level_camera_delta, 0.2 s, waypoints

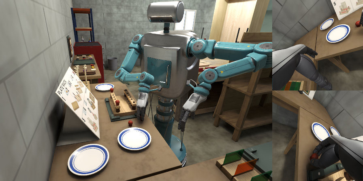R 41 489 767, 0 100 1, -36 0 -93, 18, tips 15 28 124, 24 61 126, 6 63 125. L 239 411 601, 0 100 0, 69 0 72, 96, tips 15 12 123, 21 -106 124, 4 -106 125. Base. Camera 516, 0 39 92, 100 -1 0

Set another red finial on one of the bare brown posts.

R499490501500500500485t501511497i499493498m500496498 L500500500
